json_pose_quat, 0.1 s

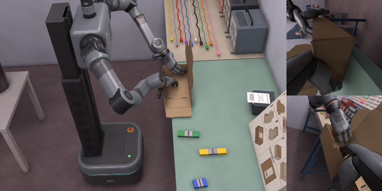R 417 -62 816, 0 13 -99, 62 78 10, 96, tips 17 -17 119, 30 111 121, 6 105 124, -18 111 118. L 520 88 827, 78 1 -63, -2 100 -1, 25, tips 17 -20 123, 25 -64 124, 6 -60 125, -13 -56 121. Base. Camera 404 -1509 2181, -6 72 -69, 100 1 -7
{"right": {"position": [0.417, -0.062, 0.816], "rotation": [0.021, -0.325, -0.943, -0.061], "gripper": 0.096, "thumb": [0.017, -0.017, 0.119], "index": [0.030, 0.111, 0.121], "middle": [0.006, 0.105, 0.124], "ring": [-0.018, 0.111, 0.118]}, "left": {"position": [0.520, 0.088, 0.827], "rotation": [0.431, -0.012, 0.902, -0.001], "gripper": 0.025, "thumb": [0.017, -0.020, 0.123], "index": [0.025, -0.064, 0.124], "middle": [0.006, -0.060, 0.125], "ring": [-0.013, -0.056, 0.121]}, "base": [0.000, 0.000, 0.000]}

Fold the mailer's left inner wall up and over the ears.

{"right": {"position": [0.418, -0.062, 0.864], "rotation": [0.029, -0.328, -0.943, -0.047], "thumb": [0.017, -0.017, 0.120], "middle": [0.006, 0.099, 0.126]}, "left": {"position": [0.515, 0.087, 0.830], "rotation": [0.391, -0.002, 0.920, -0.020], "gripper": 0.045, "thumb": [0.017, -0.013, 0.123], "index": [0.026, -0.079, 0.124], "middle": [0.006, -0.078, 0.125], "ring": [-0.015, -0.074, 0.121]}, "base": [0.000, 0.000, 0.002]}
